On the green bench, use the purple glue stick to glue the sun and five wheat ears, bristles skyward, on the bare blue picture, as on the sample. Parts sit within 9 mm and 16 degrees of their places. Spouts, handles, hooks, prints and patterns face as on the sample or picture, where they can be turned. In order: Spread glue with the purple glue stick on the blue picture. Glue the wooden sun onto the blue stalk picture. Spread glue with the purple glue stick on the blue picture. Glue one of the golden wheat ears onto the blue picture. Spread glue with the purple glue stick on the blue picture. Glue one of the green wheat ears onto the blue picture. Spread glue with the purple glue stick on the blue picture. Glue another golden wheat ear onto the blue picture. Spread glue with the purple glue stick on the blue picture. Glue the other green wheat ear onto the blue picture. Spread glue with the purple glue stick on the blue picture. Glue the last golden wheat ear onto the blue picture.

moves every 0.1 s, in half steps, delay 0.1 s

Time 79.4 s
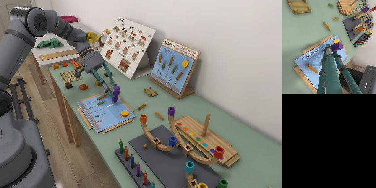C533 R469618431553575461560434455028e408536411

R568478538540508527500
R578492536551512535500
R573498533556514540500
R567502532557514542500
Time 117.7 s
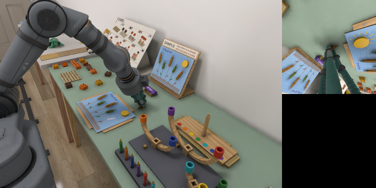C533 R502630425531588535442547434016e437526381

R498472498
R491450494500496500500
R472456483500470500500
R456474474500440500500e493494463
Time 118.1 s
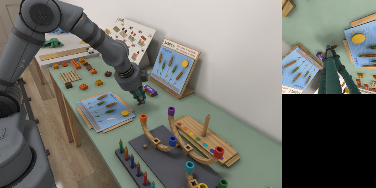C533 R500623424530588537445547431016e434523380

R458488473500422500500e516510466
R466496480500416500500
R470502481498412500500
R472502481498410500500
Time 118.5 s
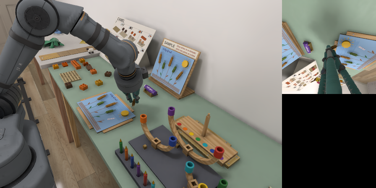C533 R491620419505588546492547412016e436523373

R470502479500410502500
R468502480500412502500
R470502479500412502500
R470502479500410502500
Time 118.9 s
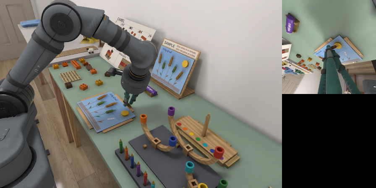C533 R484620415475589539549546426016e449527375

R470502479500410502500
R470502479498412500500
R470502479498414500500e516514540
R469502477500414500500e505512540
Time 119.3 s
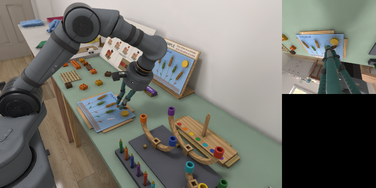C533 R477620409455589510586546479016e459531383

R462508472500424500500
R455514468500442500500
R461520475500466500500
R477522484
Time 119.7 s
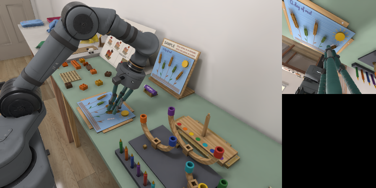C533 R468623403455589490587546519016e454530388

R490516492
hold
R498500500
hold
